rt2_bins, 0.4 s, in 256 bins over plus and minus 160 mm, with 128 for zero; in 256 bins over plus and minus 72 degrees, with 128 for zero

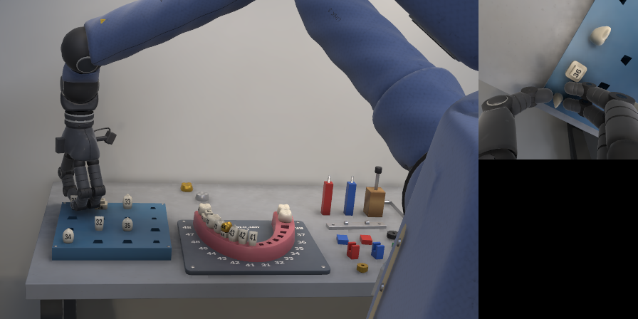R 846 -554 832, 1 0 -100, -80 60 -1, 17, tips 0 -21 159, 15 19 160, -15 19 160. Base. Camera 94 777 1420, 27 -92 -30, -95 -31 7

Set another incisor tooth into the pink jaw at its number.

0 128 128 128 128 128 128 249 128 132 128 128 123 128 128 123 128 128 128 128
